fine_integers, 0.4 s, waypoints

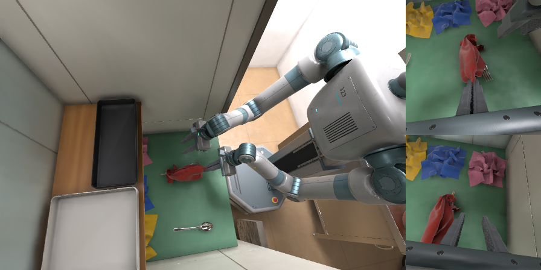R 634 -74 931, 50 0 -86, 0 -100 0, 44. L 533 35 878, 55 0 -84, 0 -100 1, 3. Base. Camera 696 257 1850, -16 -38 -91, -98 13 12
63421,-7370,93074,-30279,-14,-8189,4378,53306,3499,87839,30066,19,8918,264,0,0,0

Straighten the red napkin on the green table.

63415,-7375,93050,-30288,-16,-8191,4378,54281,6553,90882,29794,6,9736,328,-2,0,0
